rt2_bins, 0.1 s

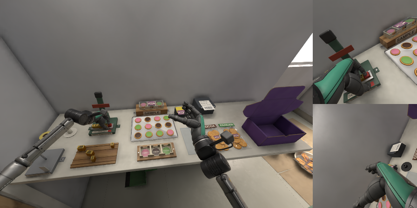R 455 -142 274, 71 68 17, 70 -71 -9, 96, tips 15 -12 123, 21 106 124, 4 106 125, -13 107 122, -28 104 102. L 593 222 63, 1 -21 -98, -100 1 -1, 12, tips 15 -28 125, 15 -66 125, 6 -43 74, -10 -40 66, -21 -39 59. Base. Camera 109 -9 594, 77 -9 -63, -11 -99 1

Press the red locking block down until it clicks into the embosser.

0 128 128 128 128 128 128 0 128 128 128 128 128 128 128 128 128 128 128 128 128 128 128 128 128 125 128 128 128 224 128 128 128 128 128 128 128 128 128 128 128 128 128 128 128 128 128 128
